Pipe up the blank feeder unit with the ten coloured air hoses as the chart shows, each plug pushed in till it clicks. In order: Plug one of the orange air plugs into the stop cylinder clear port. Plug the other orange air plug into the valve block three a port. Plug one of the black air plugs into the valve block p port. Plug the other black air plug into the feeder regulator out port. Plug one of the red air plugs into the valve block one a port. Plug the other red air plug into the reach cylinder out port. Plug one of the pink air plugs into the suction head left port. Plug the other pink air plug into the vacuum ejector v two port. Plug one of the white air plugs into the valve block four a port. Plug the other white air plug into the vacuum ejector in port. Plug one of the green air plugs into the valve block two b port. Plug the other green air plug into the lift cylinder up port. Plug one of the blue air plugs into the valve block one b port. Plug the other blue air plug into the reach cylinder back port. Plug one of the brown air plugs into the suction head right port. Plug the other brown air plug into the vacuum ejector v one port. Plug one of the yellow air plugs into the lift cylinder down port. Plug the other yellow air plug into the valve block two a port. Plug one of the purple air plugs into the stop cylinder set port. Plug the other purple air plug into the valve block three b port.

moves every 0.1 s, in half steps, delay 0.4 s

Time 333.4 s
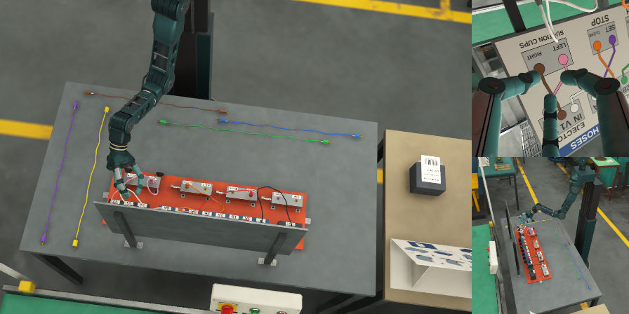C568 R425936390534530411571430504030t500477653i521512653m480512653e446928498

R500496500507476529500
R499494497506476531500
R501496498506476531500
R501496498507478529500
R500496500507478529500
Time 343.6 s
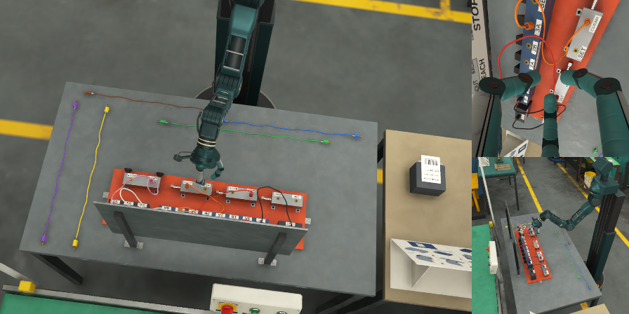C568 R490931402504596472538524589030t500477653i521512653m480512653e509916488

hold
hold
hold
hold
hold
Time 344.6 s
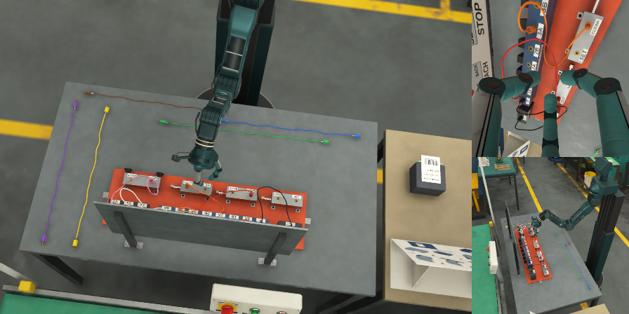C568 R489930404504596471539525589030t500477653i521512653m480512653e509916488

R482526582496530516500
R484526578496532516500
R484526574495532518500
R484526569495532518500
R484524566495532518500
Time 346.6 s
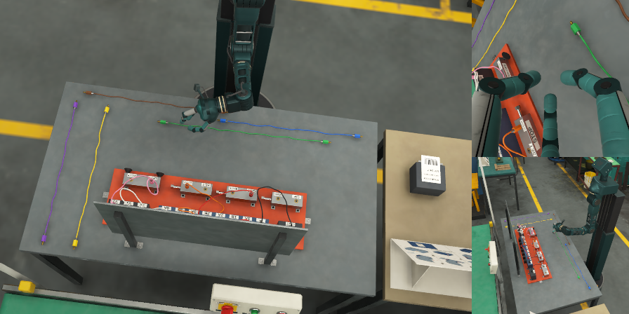C568 R471955472430571493570570512030t500477653i521512653m480512653e523933543

R471558502
R478538502500504500500
R489520503
hold
R500502500500500500500
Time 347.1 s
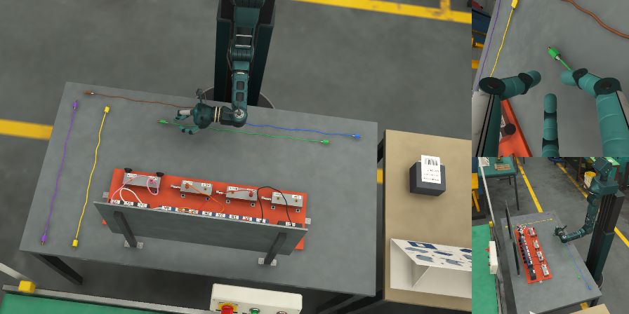C568 R463974478422561510561579492030t500477653i521512653m480512653e522933533

hold
hold
R482498508
R463498518500498500500
R452504524500496500500
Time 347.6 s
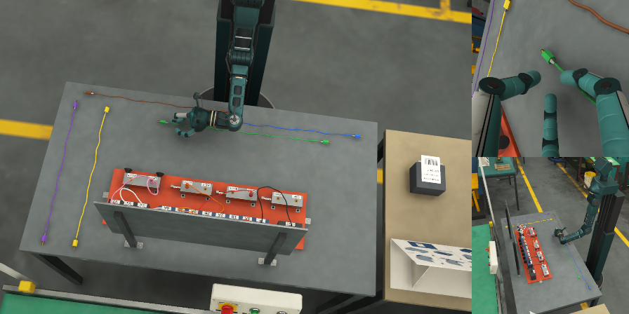C568 R461977478422561510561579492030t500477653i521512653m480512653e522933532

R451510523500496500500
R459516516
R473518508
R485516503
R492514502
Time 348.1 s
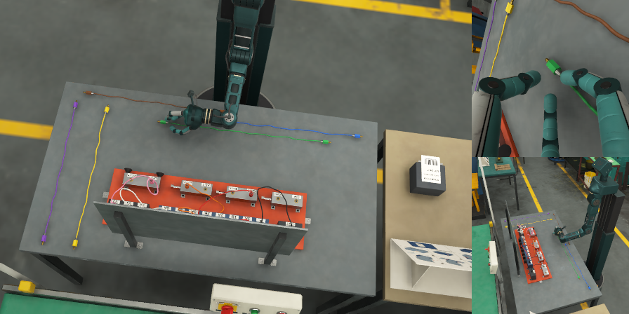C568 R454978481422562509561579493030t500477653i521512653m480512653e522933535

hold
hold
Rt500504500i497498500m503498500
R500502500t500506500i495497500m505497500
Rt500506500
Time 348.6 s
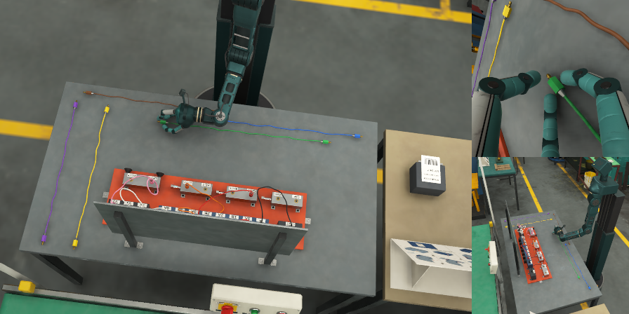C568 R447982483422561509561579493030t500477653i520512653m480511653e522933534

Rt500506500i495497500m505497500
Rt500506500i495497500m505497500
Rt500506500i499500500m501499500
Rt500506499
Rt500506500i500500499m500500499
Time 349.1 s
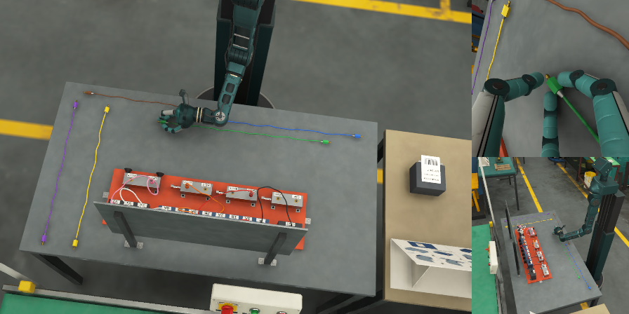C568 R447982483422562509561579493019t500483653i516509653m484509653e522933534

Rt500506500
Rt500501500i498499499m503498499
Rt500505496i490494495m511494495
Rt500513491i479488487m522487487
Rt500521485i470483477m530483477
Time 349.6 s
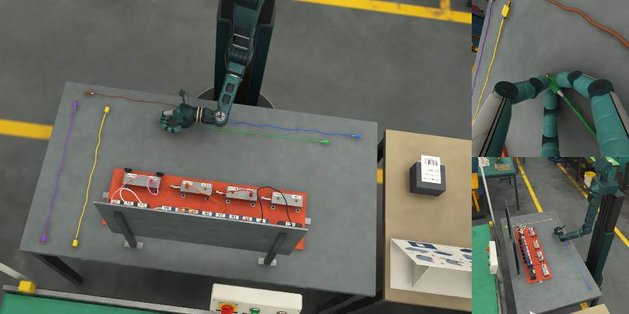C568 R447982483422562509561579493012t500492653i515509653m485509653e522933534

Ri472484478m528484477
Rt500515489
hold
hold
R500488496
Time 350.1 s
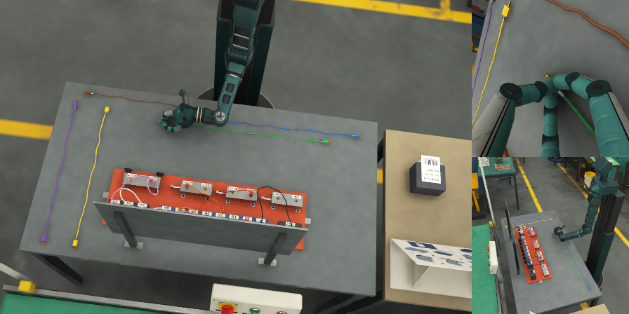C568 R447982483422562509561579493001t500500648i512507651m489506651e522933534

R502472492
R505452487
R506444485
R505446487
R504456493
R501474498
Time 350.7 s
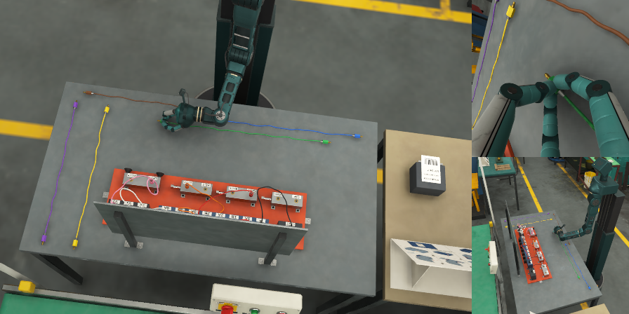C568 R448976482422562509561579493001t500500648i512507651m489506651e522933535

R500490500
hold
hold
B501500500
B509500500
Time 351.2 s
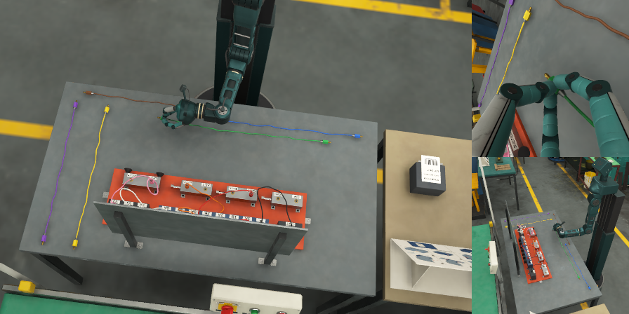C568 R448967480422562509561579493001t500500648i512507651m489506651e522933536

B524500500
B540500500
B549500500
B552500500
B546500500
B534500500
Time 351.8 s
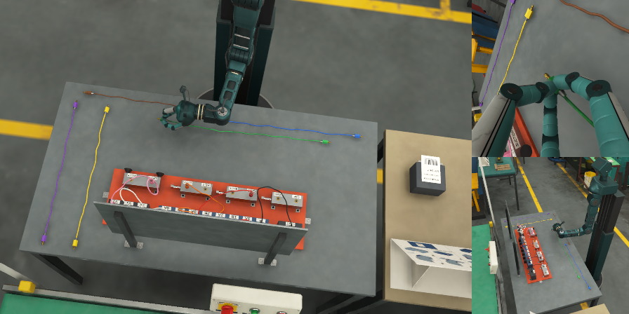C568 R448967475422562508561579493001t500500648i512507651m489506651e521933527

B518500500
hold
hold
hold
hold
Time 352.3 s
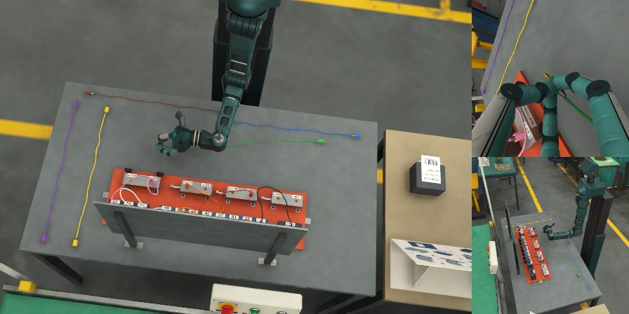C568 R445968450422562509561579494001t500501648i512507651m489506651e519933506

hold
hold
hold
R516490500
R533478493
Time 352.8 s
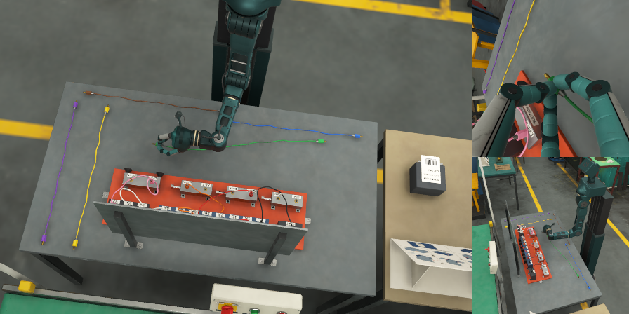C568 R445967451422562509561579493001t500501647i512507651m489506651e519933507

R550468484496502491500
R560460478493506480500
R567456473490508472500
R567456471489508466500
R561458468487508465500
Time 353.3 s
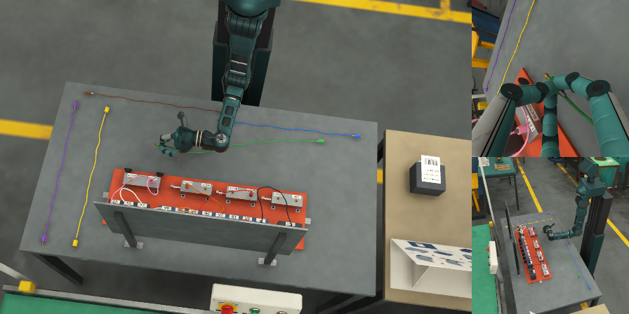C568 R450964450422562508562578493001t500501647i512507651m489506651e519933507

R554460464486510463500
R547464460486510463500
R542468457485508464500
R537474459481504469500
R532476458476498473500
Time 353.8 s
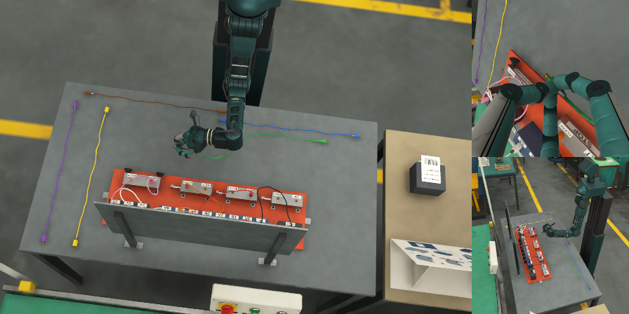C568 R467953442442581506579558481001t500501647i512507651m489506651e519932498

R527480460471496477500
R522482460469496478500
R519486458467496477500
R516488454468498475500
R512490454471500475500
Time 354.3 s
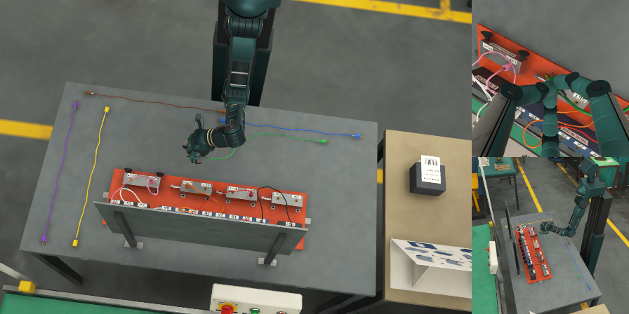C568 R479946430468594491592528471001t500500648i512507651m489506651e518930487

R510490453472502473500
R509492450474504469500
R508494449476504469500
R506494448479504468500
R504494447482506467500
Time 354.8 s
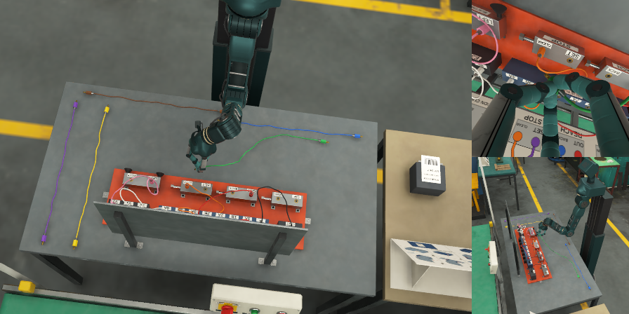C568 R484943418489593464595498468001t500501647i511507651m489506651e515930484

R503496445485506464500
R505498441489506462500
R506502439495506463500
R505506437503504463500
R504514438510502465500
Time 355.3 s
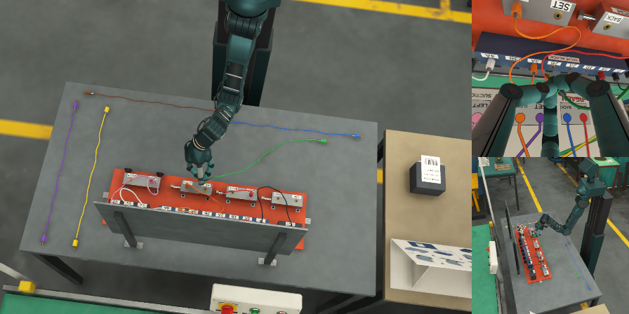C568 R486941403514583446588465467001t500501647i511507651m489506651e509927477

R503522445518498467500
R500528459523494471500
R498532471524494477500
R497546480517496482500
R497556485508498486500
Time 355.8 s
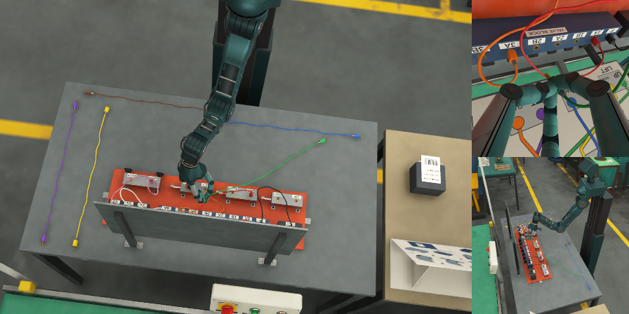C568 R489943387539575447569438463001t500501647i511507651m489506651e500918463

R499556490502500492500
R498542495
R498524499
hold
hold
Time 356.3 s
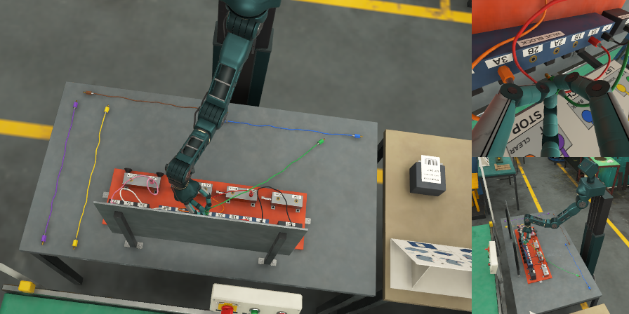C568 R489955380555573460559432456001t500501647i511507651m489506651e495910455

hold
R503504504497502501500
R503508506494502499500
R503508506
R501508503498502499500
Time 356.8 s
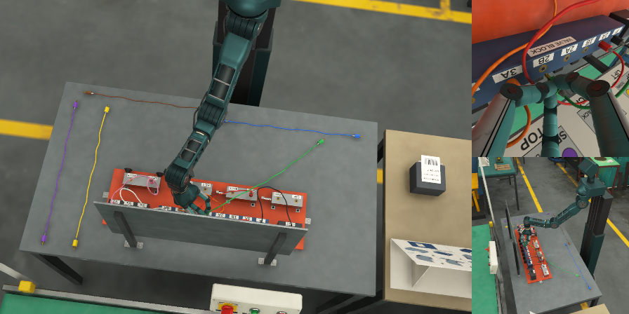C568 R488959380555573459558432456001t500501647i512507651m489506651e495910455

R500508500
R500508500
R500506500
R500506500
hold
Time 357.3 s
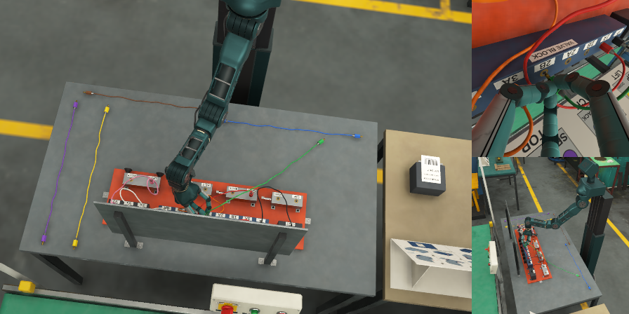C568 R489961381555572456557430457001t500501647i512507651m489506651e496912457

hold
hold
R500506500
R500508500
R500510500
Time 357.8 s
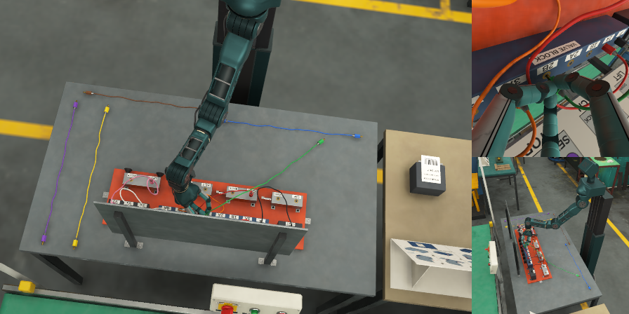C568 R489962381555571456557430457001t500501647i512507651m489506651e496913458

R503514499
hold
hold
R500504500
R500500500
hold
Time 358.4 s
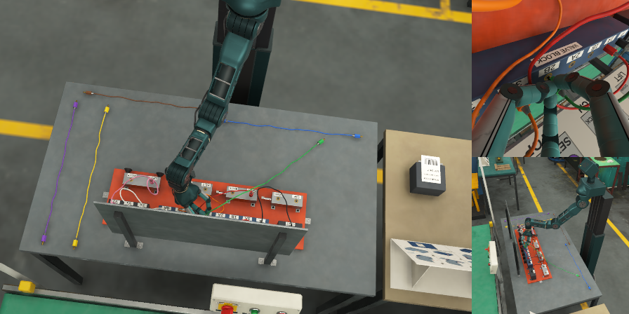C568 R489964380555571456557430457001t500501647i512507651m489506651e496913458

hold
hold
Rt500511492i474485481m526485480
Rt500498499i486492491m514492491
Rt500484504i501500499m499501499
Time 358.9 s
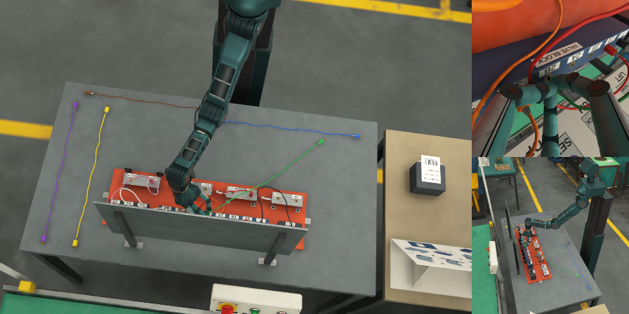C568 R489964380555572456557430457001t500501647i512507651m489506651e496913458

Rt500481505i506504501m493504501
Rt500482505i508504501m492505501
Ri507504502m492505502
Rt500491503i503502501m497502501
Rt500491503i500500501
R499502502t500490503i499499500m501499500
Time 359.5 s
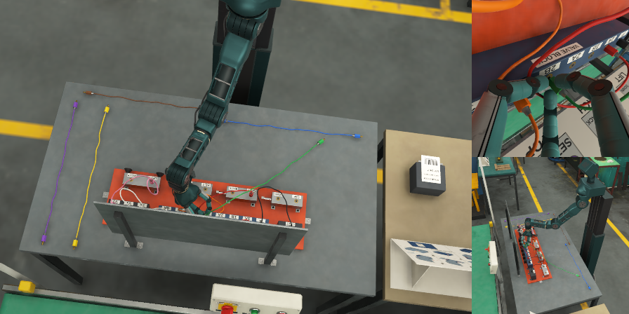C568 R489963380555571456557430457017t500486650i516509652m484509652e496913458

R499500502t500490503
R500498500504500505500t500490503
R504498497511500513500t500490503
R508500493516498520500t500491503
R509500491521498523500t500492503
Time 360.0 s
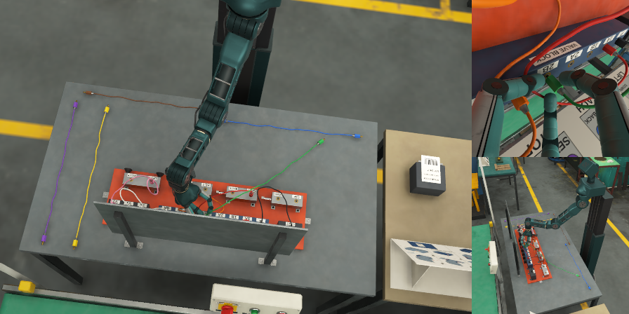C568 R489963380555571456557430457024t500482651i518511653m481511653e496913458

R511500492522500526500
R511500492522500526500
R509498491520498525500t500495502
R508498493516498520500t500497502
R506498497511500513500t500499501
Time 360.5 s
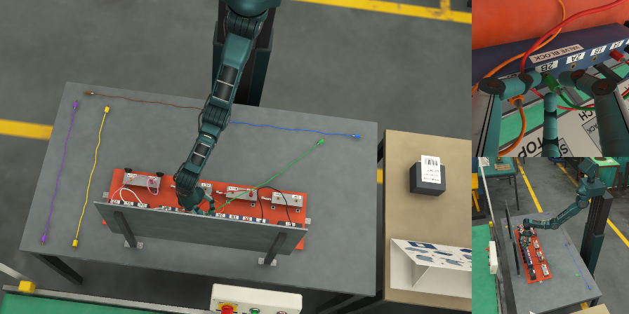C568 R490962380543584467567445450027t500477653i518510653m482511653e499910453

Rt500501500
R500500500501500503500t500503499
Rt500505498
Rt500510498i495497500m505497500
hold
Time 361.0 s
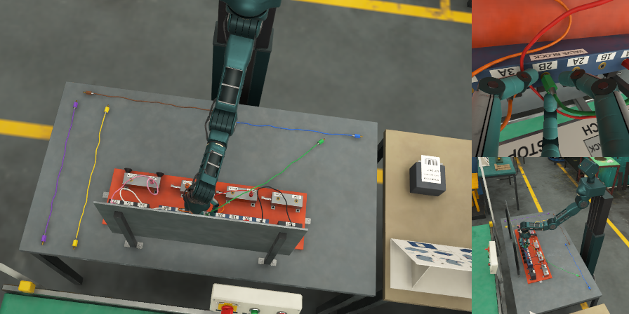C568 R492962379528594480575466444029t500474655i518510653m482511653e504903444

Rt500507500i495497500m505497500
Rt500505500i495497500m505497500
Rt500506500i495497500m505497500
Rt500500499i497498499m501499499
Rt500512494i486492492m514492492
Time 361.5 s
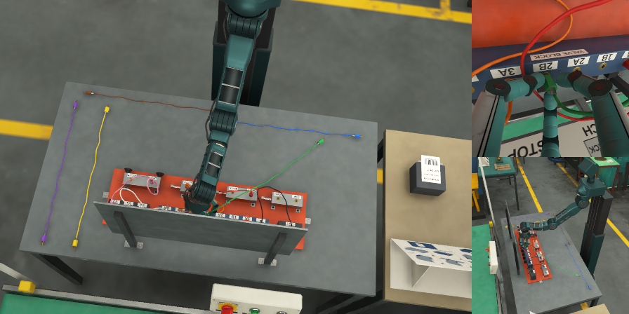C568 R492962379527594480576466444015t500484653i514508653m486508653e504903445

Rt500522488i475485482m526485482
R501500498t500528483i468481474m533481474
hold
R501500498
R504502497502500501500
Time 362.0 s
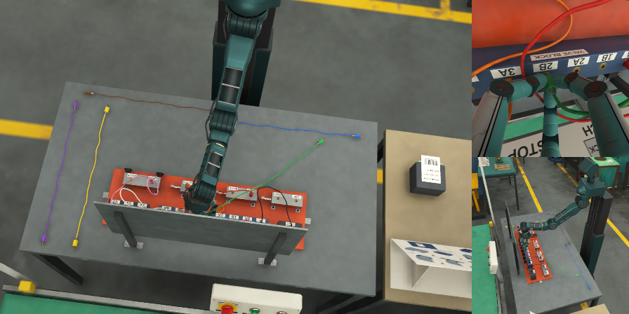C568 R491962379527594480576466444009t500487652i511506653m489507653e504903445

R504506497
R504512497
R504516497500500500500
R505520496
R505524496
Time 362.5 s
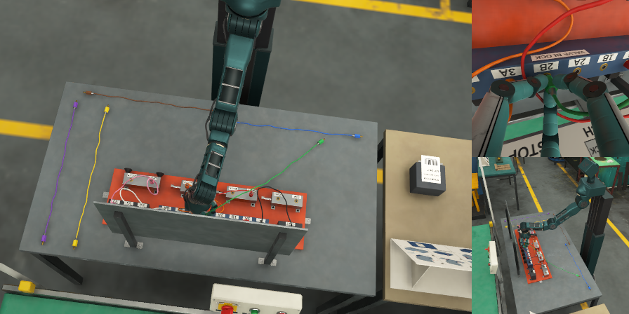C568 R491962379526594481576467444008t500488652i510506652m489506652e504903444

R506526497
R506526497
hold
R506516497
R504510497
